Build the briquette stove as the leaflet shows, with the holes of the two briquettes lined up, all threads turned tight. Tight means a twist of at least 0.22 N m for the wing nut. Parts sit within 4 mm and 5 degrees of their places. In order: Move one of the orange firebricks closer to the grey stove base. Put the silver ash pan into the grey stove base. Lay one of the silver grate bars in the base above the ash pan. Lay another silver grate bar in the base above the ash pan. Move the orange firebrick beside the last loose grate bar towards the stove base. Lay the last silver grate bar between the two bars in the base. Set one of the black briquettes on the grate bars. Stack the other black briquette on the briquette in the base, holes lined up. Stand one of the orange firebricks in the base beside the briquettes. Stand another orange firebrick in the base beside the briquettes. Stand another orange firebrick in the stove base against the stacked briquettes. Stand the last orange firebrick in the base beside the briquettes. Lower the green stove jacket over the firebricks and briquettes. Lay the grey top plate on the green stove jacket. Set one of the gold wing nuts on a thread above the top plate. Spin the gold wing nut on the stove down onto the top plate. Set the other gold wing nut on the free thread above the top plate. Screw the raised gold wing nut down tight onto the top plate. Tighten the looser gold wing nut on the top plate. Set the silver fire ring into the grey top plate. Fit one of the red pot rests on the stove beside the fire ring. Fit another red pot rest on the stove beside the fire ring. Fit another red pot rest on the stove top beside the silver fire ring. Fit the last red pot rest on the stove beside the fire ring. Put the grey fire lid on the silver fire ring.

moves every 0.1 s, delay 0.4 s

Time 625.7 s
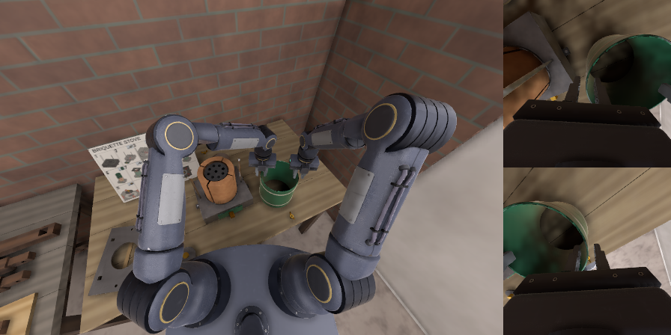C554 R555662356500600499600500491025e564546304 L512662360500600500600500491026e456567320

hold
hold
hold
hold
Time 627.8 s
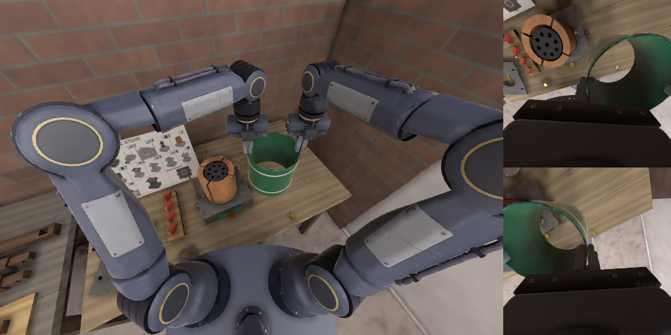C554 R537599347500600499600500506003e566533277 L494599345500600500600500504004e435540291

R437498513501496501500 L438497506500495500500
R439506509501497500500 L440506503499495501500
R448514504501497500500 L449514499499496501500
R460521502 L460520497500497501500
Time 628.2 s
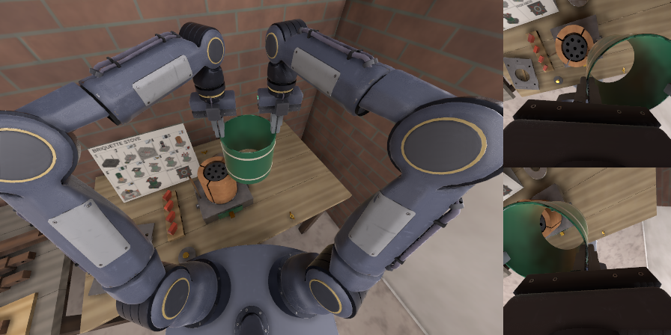C554 R513588354500600499599500511003e552536290 L470588349500600500599500510004e426539283

R479524500501499501500 L479523497500498501500
R495524499 L495523498
R502515499500500500500 L502514499
R502504499 L501504499
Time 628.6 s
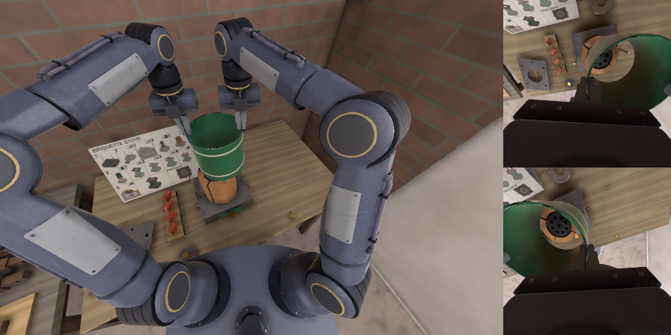C554 R491590357501600499599500516003e540540297 L449591351501600500599500515004e421538278

R500500499
L500499499500499500500
R501499499
hold
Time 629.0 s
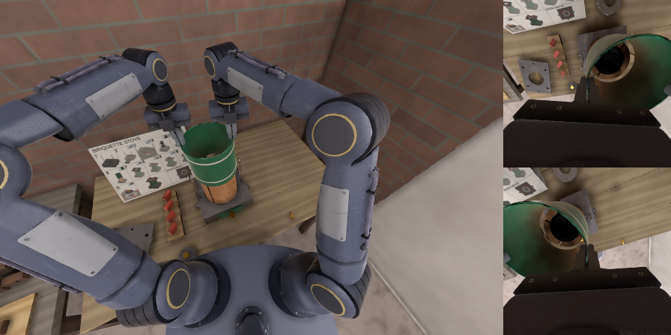C554 R485600358500600500598500518003e536542299 L443600350500600500599500517004e419538276

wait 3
R502498498 L501499498
hold
hold
R501499499
hold
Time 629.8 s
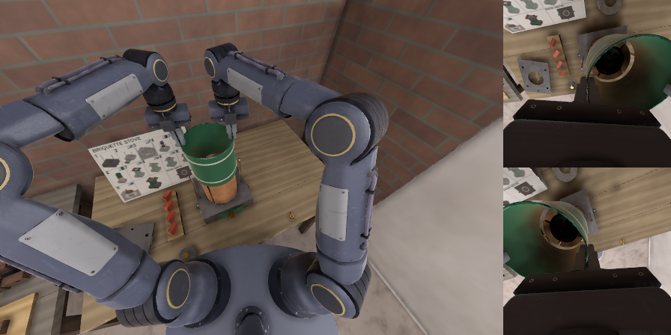C554 R485600358500600499598500518003e537542299 L443600350500600500599500517004e419538276

R501500499 L500500499
R501507498500501500500 L499507499
R500517498 L499516499499499500500
R501529499 L499528499
R501539499 L500539499
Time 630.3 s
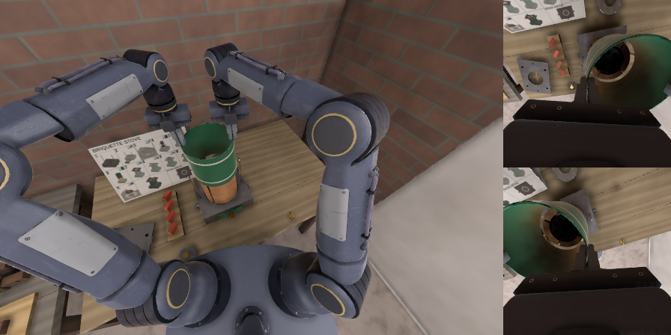C554 R485600358500600500598500518003e537542299 L443600350500600500599500517004e419538276

R501546498 L500546498
R501548498 L500548498e494508513
R501547499 L500547498
R501543499 L500542499
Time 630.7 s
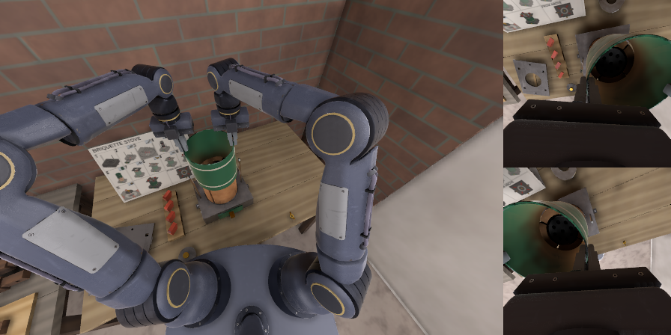C554 R485610358500600499598500517003e537542300 L443610351500600499599500517004e418539277

R502533498 L500532499
R502521498 L500520498
R501512498 L500511498
R501505499 L500504499
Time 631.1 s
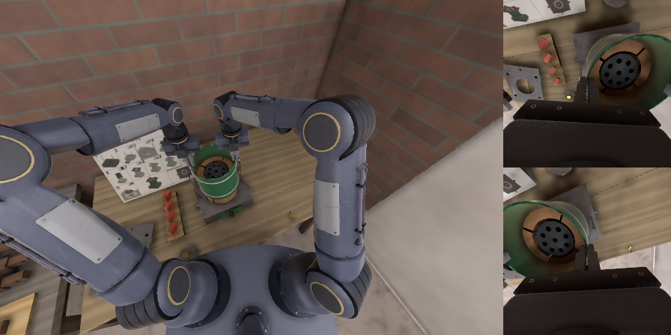C554 R485634358500600499598500517003e535546305 L443634350500600499599500517004e416543284

R501502499 L499501499
hold
hold
L500498499
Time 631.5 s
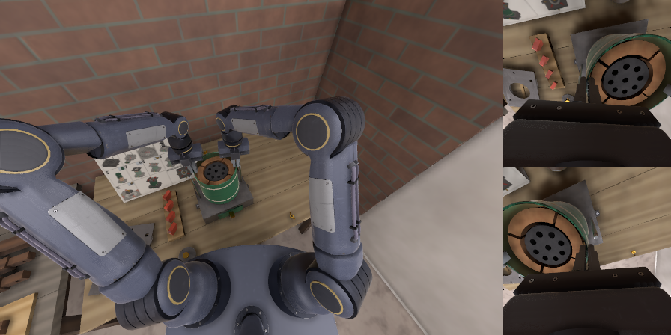C554 R485640357500600499598500517003e534547307 L443640350500600499599500517004e416545287

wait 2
R501502499499500500500 L500501499
R501505499 L500503499
R501506499 L500504499
R501504498 L500504499
R501502498 L500502499
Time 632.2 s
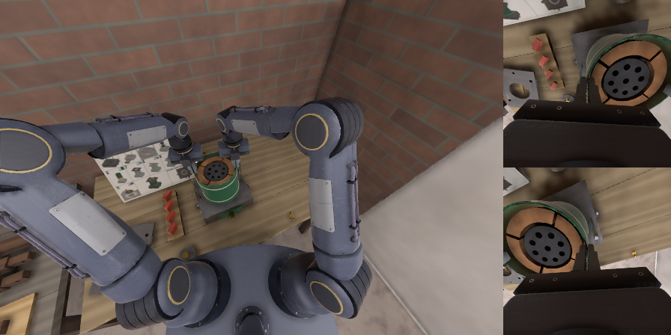C554 R485641358500600499598500517003e533548307 L443641350500600499599500517004e416545288

R501501498
hold
L500499499
hold
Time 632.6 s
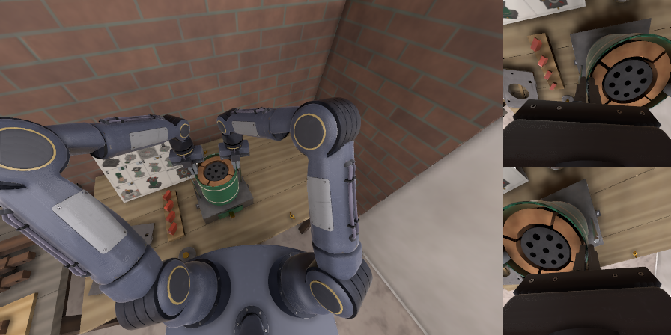C554 R485643358500600499598501518003e533549308 L443643350500600499599500517004e416545289

hold
L500498499
hold
R501500499500500500510 L500499499500500501510
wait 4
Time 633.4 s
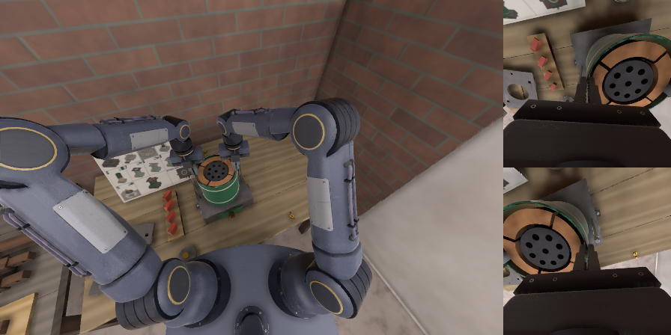C554 R485644358499600499598501518003e533549308 L443644350500600499599500517004e416545289

hold
R501498499 L501497499
R501487499500501500500 L501486499
R504474498500502500500 L498474496500498500540
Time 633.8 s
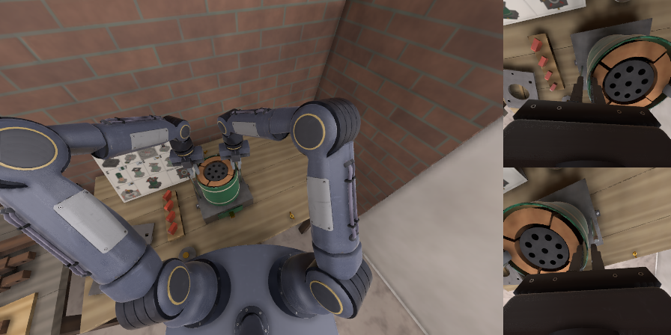C554 R485644358500600499598501518013e533549308 L443644350500600499599501517014e416545289

R518467497500507500500 L488473481500492500540
R536469496500513500500 L476480465500486500540
R550478495500515500500 L469492455500484500540
R557488495500514500500 L466503452500485500533
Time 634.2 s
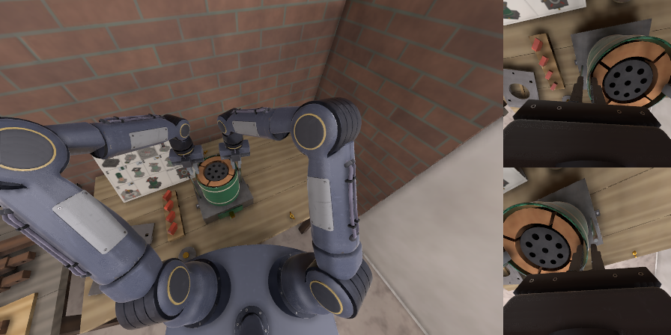C554 R485640357500600499599501517013e535547306 L443639350499600499598501518014e416544286

R561493495500514499500 L464509451500486500500
R561495494500513499500 L464511450500486500500
R561496494500513500500 L464514451500486500500
R560497495500513500500 L464517453500486500500
